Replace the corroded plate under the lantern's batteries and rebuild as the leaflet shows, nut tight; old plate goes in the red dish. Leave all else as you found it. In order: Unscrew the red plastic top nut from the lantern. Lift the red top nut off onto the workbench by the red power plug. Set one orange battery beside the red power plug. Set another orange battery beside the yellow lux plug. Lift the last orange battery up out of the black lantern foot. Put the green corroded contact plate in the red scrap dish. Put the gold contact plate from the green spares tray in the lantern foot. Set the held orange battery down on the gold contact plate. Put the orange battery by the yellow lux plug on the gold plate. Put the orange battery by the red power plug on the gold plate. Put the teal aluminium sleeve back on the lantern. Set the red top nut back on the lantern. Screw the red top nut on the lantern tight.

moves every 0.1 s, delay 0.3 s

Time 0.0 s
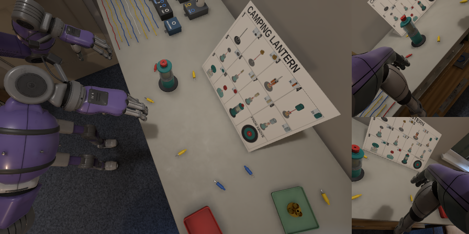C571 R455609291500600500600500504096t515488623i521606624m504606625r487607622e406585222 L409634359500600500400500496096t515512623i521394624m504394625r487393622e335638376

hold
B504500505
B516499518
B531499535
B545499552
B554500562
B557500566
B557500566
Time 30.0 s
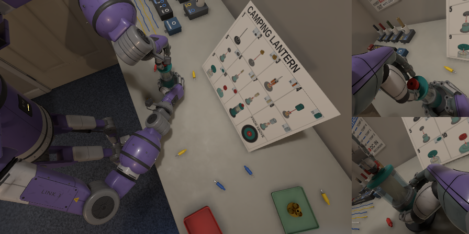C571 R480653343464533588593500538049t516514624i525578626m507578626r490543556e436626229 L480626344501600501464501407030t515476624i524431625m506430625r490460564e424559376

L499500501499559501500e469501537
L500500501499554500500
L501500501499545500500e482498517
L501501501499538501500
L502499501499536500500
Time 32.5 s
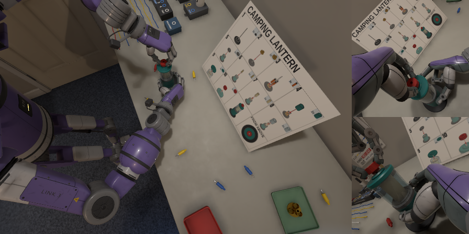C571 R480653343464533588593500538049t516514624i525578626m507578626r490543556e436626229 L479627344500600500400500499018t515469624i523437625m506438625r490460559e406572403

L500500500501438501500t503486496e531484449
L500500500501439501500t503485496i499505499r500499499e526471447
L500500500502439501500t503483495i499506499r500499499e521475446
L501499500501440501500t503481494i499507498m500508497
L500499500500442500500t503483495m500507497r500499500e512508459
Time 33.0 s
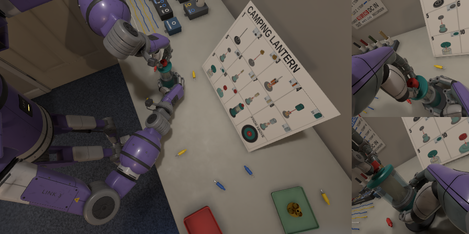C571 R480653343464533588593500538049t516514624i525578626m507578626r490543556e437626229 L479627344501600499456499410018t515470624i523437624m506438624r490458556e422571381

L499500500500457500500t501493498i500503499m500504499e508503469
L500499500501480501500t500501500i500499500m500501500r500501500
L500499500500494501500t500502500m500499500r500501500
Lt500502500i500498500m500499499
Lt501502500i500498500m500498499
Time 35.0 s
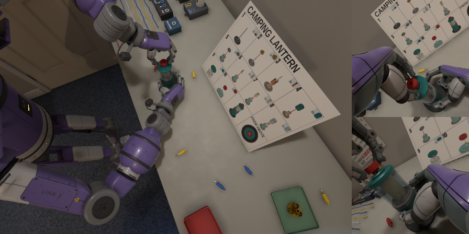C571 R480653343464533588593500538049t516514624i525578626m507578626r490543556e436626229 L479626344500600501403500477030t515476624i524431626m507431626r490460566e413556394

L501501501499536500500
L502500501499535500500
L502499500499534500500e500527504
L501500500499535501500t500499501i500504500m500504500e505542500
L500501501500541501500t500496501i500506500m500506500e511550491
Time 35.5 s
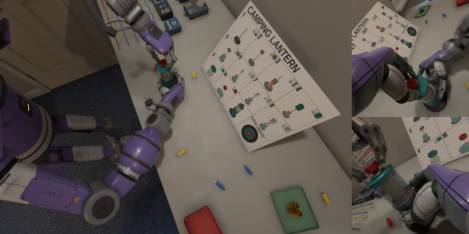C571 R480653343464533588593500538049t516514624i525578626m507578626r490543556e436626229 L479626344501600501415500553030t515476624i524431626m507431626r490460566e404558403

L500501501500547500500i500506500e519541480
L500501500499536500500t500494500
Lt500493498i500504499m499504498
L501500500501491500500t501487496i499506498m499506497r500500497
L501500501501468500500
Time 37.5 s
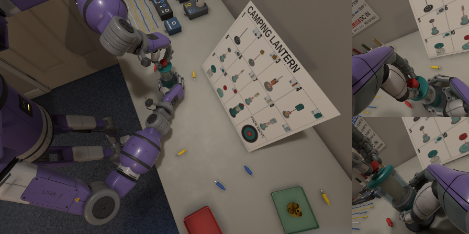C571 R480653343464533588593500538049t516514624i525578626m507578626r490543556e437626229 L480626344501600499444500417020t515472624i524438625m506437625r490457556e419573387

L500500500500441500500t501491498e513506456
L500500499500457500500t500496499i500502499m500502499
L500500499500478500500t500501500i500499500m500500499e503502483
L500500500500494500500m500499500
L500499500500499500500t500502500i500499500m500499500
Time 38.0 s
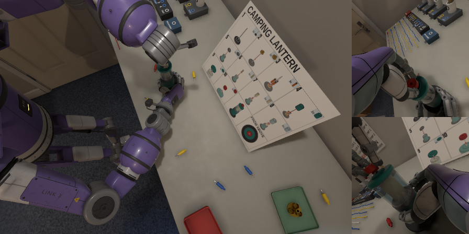C571 R480653343464533588593500538049t516514624i525578626m507578626r490543556e436626229 L480626344500600501547500412020t515472624i524438625m507437625r490457556e429566362

Rt501527494m499486496 Lt500502500i500498500m500498500
Lt500504500i500497500m500497500
Lt500503500i500494500m500496500r500502504
L500501500500511500500i500496500r500501505
L500501500500534500500r500500506e495497525
L501500501500553500500r500501506e491484535
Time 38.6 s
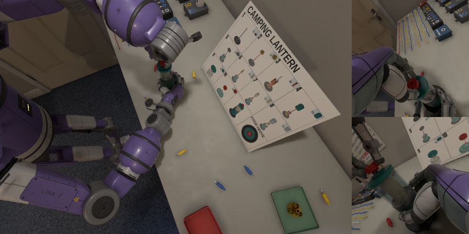C571 R480653343464533588593500538049t516514624i525578626m506578626r490543556e436626229 L479626344500600501557501418026t515475624i524434625m507434625r490457556e430567357

L500499501500560500500r500501505
L499499501500561501500e483477540
L499501500500561501500
L500500500500560500500m500499500r500500501
L500500500499560500500
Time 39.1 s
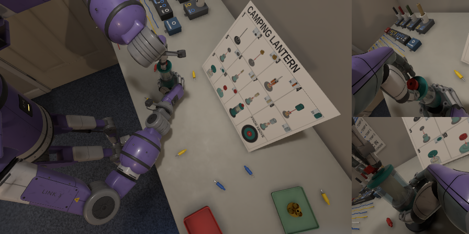C571 R480653343464533588593500538049t516514624i525578626m506578626r490543556e437626229 L480626344501600501495501400031t515477624i524430625m507431625r490459564e427561370

L500500500499560501500e469498544
L500500500499560501500
L500500500499557500500e471500532
L500500501499547500500
L501500501499540500500
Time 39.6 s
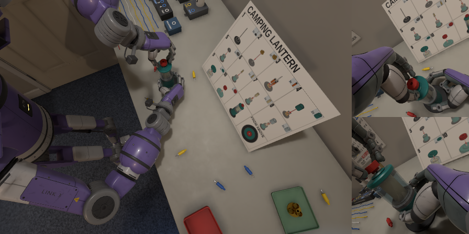C571 R480653343464533588593500538049t516514624i524578626m506578626r490543556e436626229 L479626344500600501408500460032t515477624i524430625m507430625r490459566e414556393

L501501500499537500500
L502500501499535500500
L502500501499535500500e499524505
L502500500499534500500t500498500i500501500m500501500e503539502
L501501500500540501500t500494500i500505500m500505500e508550495
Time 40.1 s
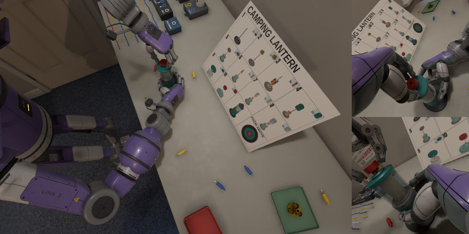C571 R480653343464533588593500538049t516514624i524578626m506578626r490543556e436626229 L479626344500600501410500544032t515477624i524430625m507430625r490459566e404557403

L500500501500546501500e517545483
L499501500500542500500t500495500i500505500m500505500
L500500499500522500500t501494498i499503499m499503499
L501500500500499500500t501484495i499507498m499507497r500500497
L501501501501474500500t502477492i498509497m499509496
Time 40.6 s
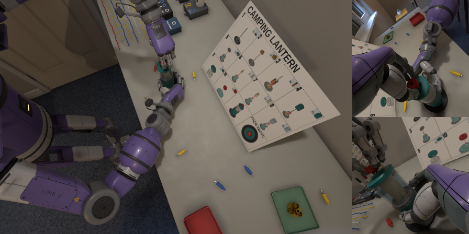C571 R480653343464533588593500538049t516514624i525578626m506578626r490543556e436626229 L479626344500600500460500592024t515473625i524434625m507434625r490459566e408576401

L500501501501459500500t502477492i499510497m500510496r500500497
L500500500500455499500r500500497
L501500499500457499500i498511496m500510496
L501500499500457500500t502480493r500500497
L501500500499457500500t502481494i498509497m499508497r500500497
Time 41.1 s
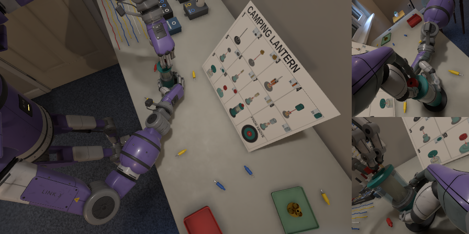C571 R480653343464533588593500538049t516514624i524578626m506578625r490543556e436626229 L479626344500600501448499586018t515469624i524437625m506436624r490459563e406577403

L501500500499455500500t502482494i499508498
L501500500500453500500t502483495m500507498r500499497
L501500500501446500500i499507498
L501500500501440499500t502485496
L501500500500440499500t502486496m500506498r500499499e533503461
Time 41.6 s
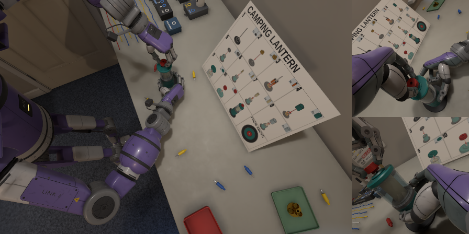C571 R480653343464533588593500538049t516514624i524578626m506578625r490543556e436626229 L479626344500600500403500524018t515470624i524437625m506437624r490459559e404571405

L501501501500439500500t502487496i498506498
L500501500501438501500i499505499m500505498r500499499e532492450
L500501500501439501500t502488497e528474448
L500501500501438501500e523468446
L500500501501438500500e518485449
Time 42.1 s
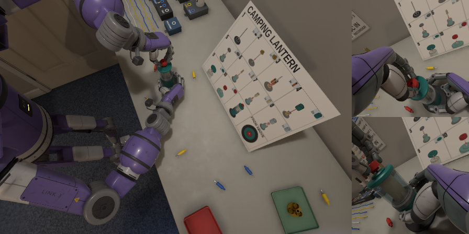C571 R480653343464533588593500538049t516514624i524578626m506578625r490543556e437626229 L480626344501600499431500428018t515470624i524438625m506437625r490458556e418574388

L500500500500440500500
L500500500500450501500t501492498i499503499m500503499e508508464
L500500500500472501500t500499500i500501500m500501500
Lt500501500i500499500m500499500
Rt500528494 L499500500500498500500t500502500i500498500m500499500
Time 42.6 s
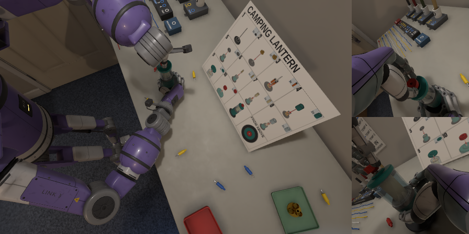C571 R480653343464533588593500538049t516514624i524578626m506578625r490543556e436626229 L480626344501600501534500406019t514470624i524438625m507436625r490457556e429566363

L499500500500500500500t501502500i500498500m500498500
Lt500502500i500497500m500497500
Lt500503500i500496500m500496500
L501501500500507500500r500501502
L501501500500528500500i500497500r500501505e495496520
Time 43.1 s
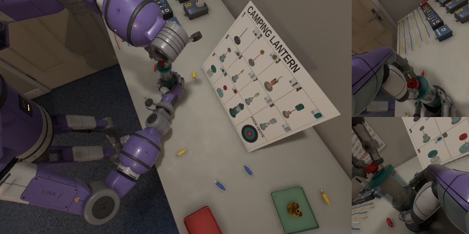C571 R480653343464533588593500538049t516514624i525578626m506578625r490543556e436626229 L479626344500600501557501418023t514473624i524435625m507435625r490457556e430567358

L501500500500548500500t501501500r500501505e492485531
L500499501500555500500m500499500r500501505e488475535
L499499501500557500500r500501505
L499500500500557501500r500501505
L500501500500557501500
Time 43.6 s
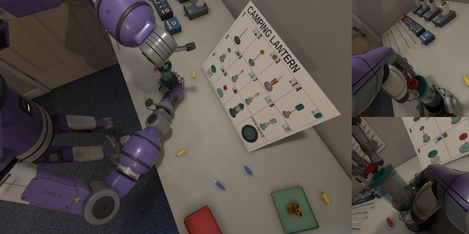C571 R480653343464533588593500538049t516514624i524578626m506578625r490543556e436626229 L480626344500600501522501402030t514476624i524431625m507431625r490458560e429564365

L500500500499556501500
L500500500499556501500
L500500500499557500500e469498541
L500500500499555500500
L500499500499549500500
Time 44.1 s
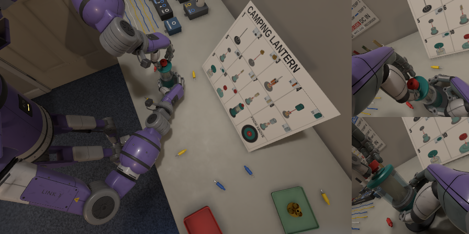C571 R480653343464533588593500538049t516514624i524578626m506578625r490543556e436626229 L480626344500600501427501432031t515476624i524431625m507430625r490460566e419557386

L501500501499544500500e482500518
L501501501499540501500t500495500i499505500m500505500e489494509
L501500501499536501500
L503499500498533500500t500495500i500505500m500505500
L502500500498530500500t500499500i500501500m500501500e499528506
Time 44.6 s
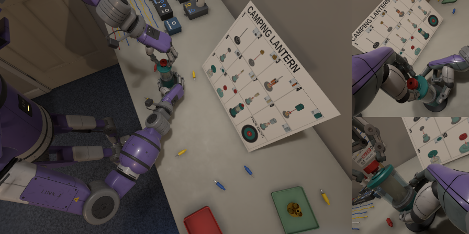C571 R480653343464533588593500538049t516514624i524578626m506578625r490543556e436626229 L479626344500600501402500522031t515476624i524431625m507430625r490460566e405556402

L501500501499518500500t501490497i500504498m499504498r500500499e499525505
L501500501500502500500t501479493i499508497m499508496r500500497
L501500500500483500500t501478493i498509497m499509496
L501500500500470500500t500484495i499507498m500507497r500500497e499489499
L501500500500464500500t501482494i499508498m500508497r500500497
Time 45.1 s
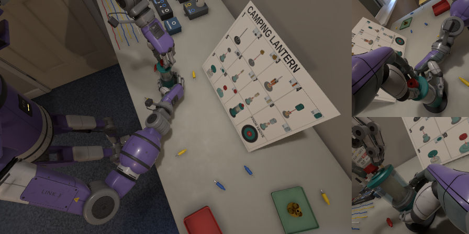C571 R480653343464533588593500538049t516514624i524578626m506578625r490543556e436626229 L479626344500600500428500569022t516472624i524436625m506435625r490460566e404563404

L501500500500460500500t501480492i499509497m500510496
L501500500500457500500t501478492i498510497r500500497
L501500500500452499500t501477492i498511497m500512496r500499497
L501500501500447499500t501478492
L501500501500443500500t501479493i498510497m500511496r500499497e530499465
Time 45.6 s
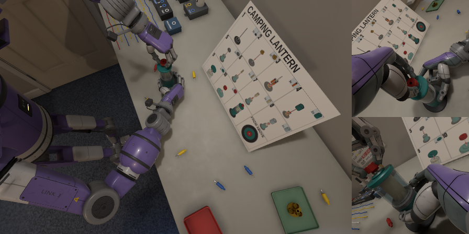C571 R480653343464533588593500538049t516514624i524578626m506578625r490543556e436626229 L479626344500600500403500525018t516469624i524437624m506436624r490459561e405559403

L501500501501443500500t500481493i498508497m499510496
L501500500501441500500t500483495i498507498m499508497r500499498
L500500500501442500500t500485495i499505498m499507497e525509457
L499501501500442501500t500486496i499505499r500499499e523506454
L499501500500442501500t500487496m500506498e518500454
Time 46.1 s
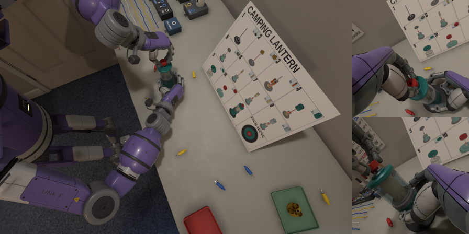C571 R480653343464533588593500538049t516514624i524578626m506578625r490543556e437626229 L480626344501600500424500435018t516470624i524438625m507436625r490458557e417560388

L500500500501442500500
L500500500501442500500t500486496i499506498
L499500500500456500500t500487496m500507497e508508470
L500497500500479500500
L500496500
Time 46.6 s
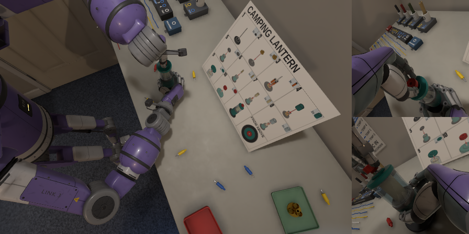C571 R480653343464533588593500538049t516514624i524578626m506578625r490543556e436626229 L480626344500600501520500402019t516470624i523437625m506436625r490457555e428564365

L500497500
Rt499528494m500486497
hold
hold
L501493503500501500500
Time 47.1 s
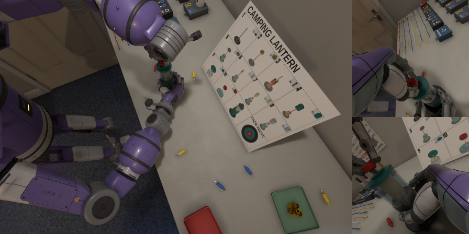C571 R480653343464533588593500538049t516514624i525578626m506578625r490543556e436626229 L479625344500600501557501418018t516470624i524437625m506436625r490457555e430566358

L501487507500503500500
L504492520500508500500
R500501500 L506503533500513500500
R500498500t499527495 L507509543500517500500
R500493500 L506512545500519500500e489494534
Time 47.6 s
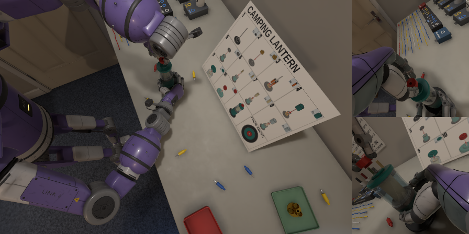C571 R480653343464533588593500538049t516514624i525578626m507578626r490543556e437626229 L480622345500600501555501416018t516470624i523437625m506436625r490457555e430564359

R500488500 L501516542500520500500
R500482500 L495521537500520500500
R500475500t504527495i498487498m499486497e507489494 L489527532500520500500
R500469500e502494494 L483533528500520500500
R500466500 L479537524500519500500
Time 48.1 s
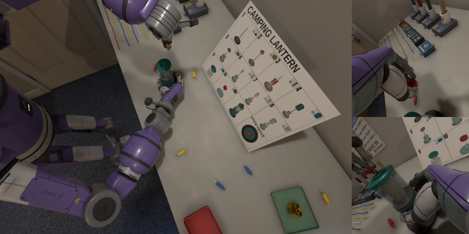C571 R480651343464533587593500538049t513513624i524578626m507578626r490543556e439624228 L482627366500600501527501404018t516470624i523437625m506436625r490457555e425562375

R500464500 L477538522500519500500
R500462500 L476539522499520500500
R499463500 L477537520499518500500
R499464500 L484532514500513500500
R500464500 L490527509500508500500
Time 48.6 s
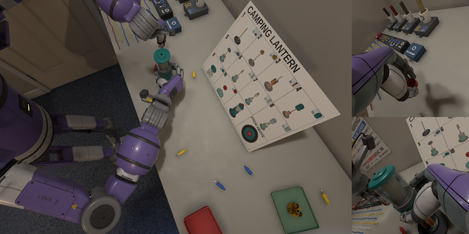C571 R480635343464533587593500538049t513513624i523578626m506578626r490543556e441620225 L474644380500600501491501400018t516470624i523437625m506436625r490457555e414566394

R501469500t504527494m500487496 L496515504500504500500
R500476500
R499485500 L500500500
Rt504529494i499486498
hold
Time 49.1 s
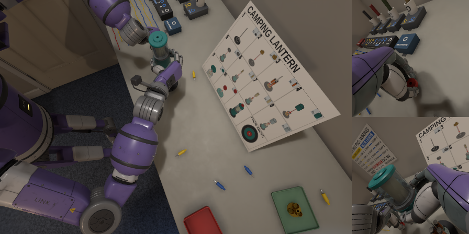C571 R480617343464533587593500538049t514513624i523578626m506578626r490543556e443617225 L466659387500600500470500405018t516470624i523437625m506436625r490457555e407572402

L500500500
R501501499
R504502493
R509505485
R514509476t502528495 L500500500
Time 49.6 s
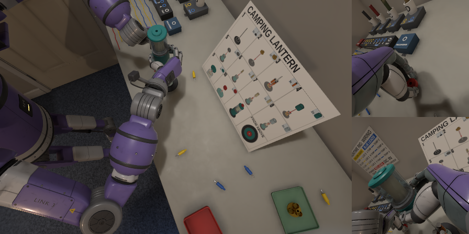C571 R480613343464533587593500538049t515513624i524578626m506577626r490543556e444616225 L466659387500600500470500405018t516470624i523437625m506436625r490457555e407572402

R517513471
R518516468
R518520469499500500500
R518523470
R516527472
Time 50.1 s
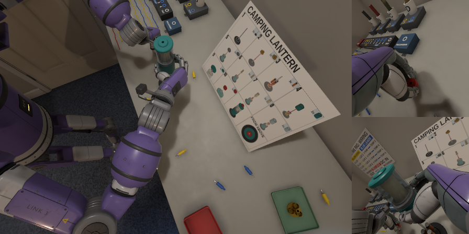C571 R485617334464533587593500538049t515513624i524578626m506577625r490543556e443612218 L466659387500600500470500405018t516470624i523437625m506436625r490457555e407572402

R515529475499500499500
R514532477
R513533479
R512534479
R511533481499500500500e495511508
